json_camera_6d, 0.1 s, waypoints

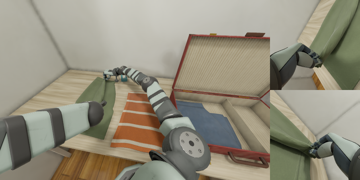R -258 -97 779, -51 54 67, -82 -53 -19, 1, tips 12 29 104, 18 43 106, 2 43 105, -11 40 103. L -250 168 449, -1 73 68, 93 25 -26, 0, tips 15 -29 105, 18 -42 105, 4 -40 105, -10 -38 103. Base. Head -43 43. Camera 512, 0 -73 -69
{"right": {"position": [-0.258, -0.097, 0.779], "rotation": [-0.254, 0.649, -0.717, -0.824, -0.534, -0.191], "gripper": 0.001, "thumb": [0.012, 0.029, 0.104], "index": [0.018, 0.043, 0.106], "middle": [0.002, 0.043, 0.105], "ring": [-0.011, 0.040, 0.103]}, "left": {"position": [-0.250, 0.168, 0.449], "rotation": [0.364, -0.635, 0.681, 0.931, 0.254, -0.261], "gripper": 0.000, "thumb": [0.015, -0.029, 0.105], "index": [0.018, -0.042, 0.105], "middle": [0.004, -0.040, 0.105], "ring": [-0.010, -0.038, 0.103]}, "base": [0.000, 0.000, 0.000], "head": [-0.752, 0.752]}

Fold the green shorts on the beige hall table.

{"right": {"position": [-0.252, -0.091, 0.784], "rotation": [-0.258, 0.650, -0.715, -0.825, -0.533, -0.187], "gripper": 0.000, "thumb": [0.018, 0.069, 0.080], "index": [0.015, 0.019, 0.092], "middle": [0.005, 0.030, 0.098], "ring": [-0.010, 0.040, 0.103]}, "left": {"position": [-0.240, 0.190, 0.470], "rotation": [0.327, -0.645, 0.690, 0.945, 0.232, -0.231], "gripper": 0.000, "thumb": [0.019, -0.069, 0.082], "index": [0.014, -0.017, 0.090], "middle": [0.004, -0.028, 0.098], "ring": [-0.010, -0.039, 0.102]}, "base": [0.000, 0.000, 0.001], "head": [-0.749, 0.752]}
